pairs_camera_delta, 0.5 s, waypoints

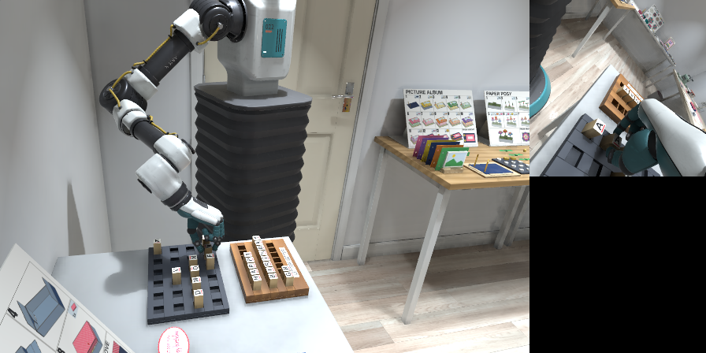R -140 173 929, 2 96 27, 97 -8 25, 8, tips 15 30 124, 16 63 125, 6 43 74, -10 40 67, -22 39 59. Base. Camera 578, 7 -91 -41

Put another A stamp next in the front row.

position x=+0 y=+2 z=+1 rotation rx=-0.1 ry=+0.0 rz=+0.0 grip=-8 thumb thumb_x=+1 thumb_y=+10 thumb_z=-3 index index_x=+2 index_y=-11 index_z=-3 middle middle_x=+0 middle_y=+0 middle_z=-3 ring ring_x=+0 ring_y=+0 ring_z=-3 little little_x=+1 little_y=+0 little_z=-3 | base forward=+0 left=+0 turn_left=+0.0
